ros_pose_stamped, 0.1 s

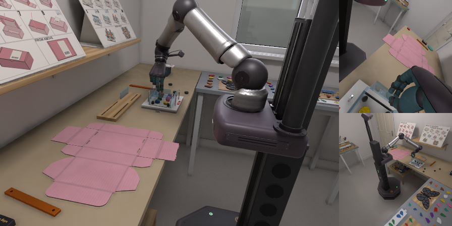R 435 -310 894, -3 -1 -100, -4 100 -1, 1, tips 15 36 124, 24 53 125, 6 52 124, -10 43 56, -22 42 51. Base. Camera 174 812 1294, 16 -89 -42, -97 -21 7
pose: {position: {x: 0.4353, y: -0.3102, z: 0.8941}, orientation: {x: 0.021, y: -1.000, z: 0.004, w: 0.016}}
gripper: {position: 0.0011}
thumb: {thumb_x: 0.0145, thumb_y: 0.0365, thumb_z: 0.1238}
index: {index_x: 0.0236, index_y: 0.0531, index_z: 0.1249}
middle: {middle_x: 0.0060, middle_y: 0.0520, middle_z: 0.1245}
ring: {ring_x: -0.0099, ring_y: 0.0431, ring_z: 0.0557}
little: {little_x: -0.0220, little_y: 0.0422, little_z: 0.0507}
base: {forward: 0.0000, left: 0.0000, turn_left: 0.000}

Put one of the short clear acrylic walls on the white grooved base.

pose: {position: {x: 0.4361, y: -0.3108, z: 0.8874}, orientation: {x: 0.023, y: -1.000, z: 0.007, w: 0.020}}
gripper: {position: 0.0000}
thumb: {thumb_x: 0.0148, thumb_y: 0.0524, thumb_z: 0.1179}
index: {index_x: 0.0225, index_y: 0.0471, index_z: 0.1226}
middle: {middle_x: 0.0059, middle_y: 0.0442, middle_z: 0.1209}
ring: {ring_x: -0.0100, ring_y: 0.0433, ring_z: 0.0556}
little: {little_x: -0.0216, little_y: 0.0422, little_z: 0.0507}
